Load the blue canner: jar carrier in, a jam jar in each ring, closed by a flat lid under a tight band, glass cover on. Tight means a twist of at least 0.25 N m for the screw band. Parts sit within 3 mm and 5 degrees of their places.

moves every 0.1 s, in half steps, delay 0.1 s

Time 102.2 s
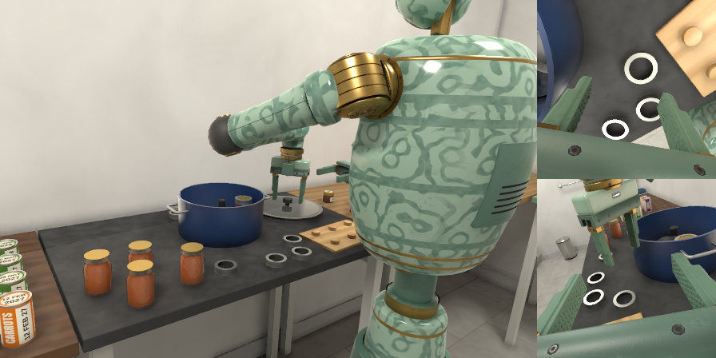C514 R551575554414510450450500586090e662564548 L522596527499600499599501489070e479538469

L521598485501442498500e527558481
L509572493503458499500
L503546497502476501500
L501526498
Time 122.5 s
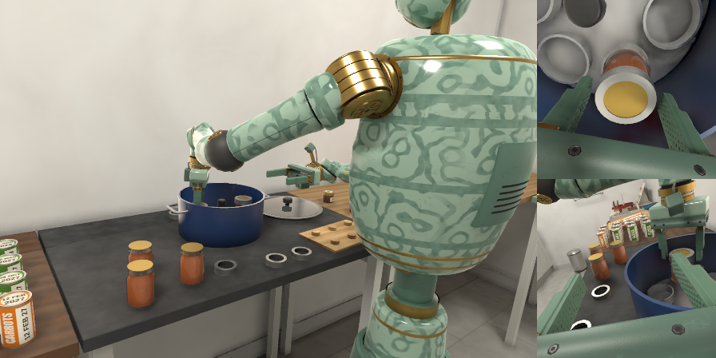C514 R509574536418501443443501582090e622569543 L451601530496600499506499400070e477541462

L502462501
L501448498
L501446498
L500452500
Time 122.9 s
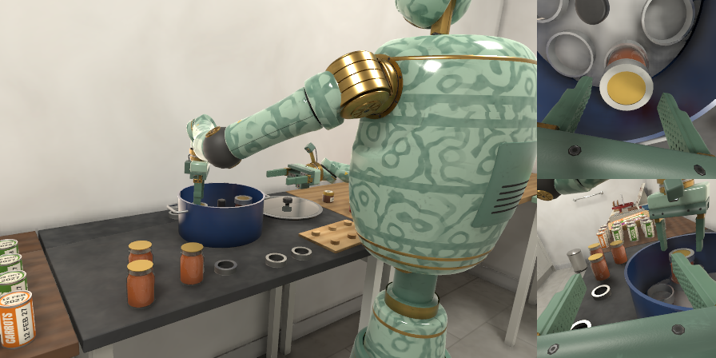C514 R509574536418501443443501582090e622569543 L451592530496600499506500400070e475538461

L500468500
hold
hold
L503500499
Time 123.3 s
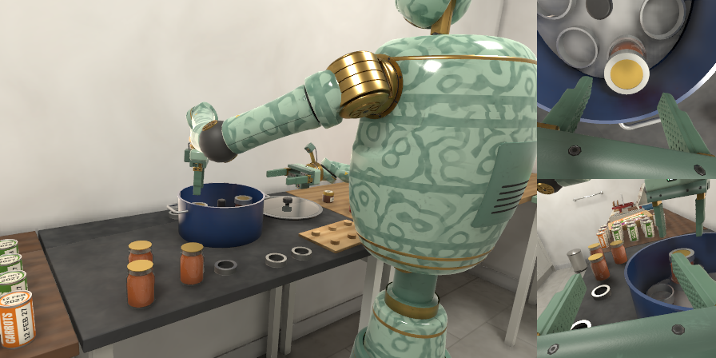C514 R509574536418501443443501582090e622569543 L451586530496600499506499400070e474536461

hold
hold
B495500500
B483500502
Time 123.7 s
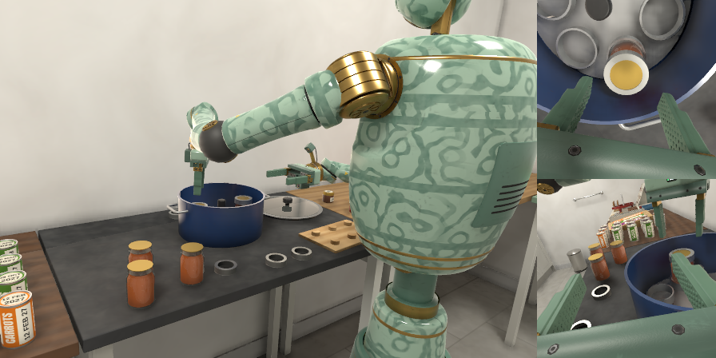C514 R509574536418501443443501582090e623569543 L451586530496600499506499400070e475536461

B468500503
B457500504
B456500504
B465500503
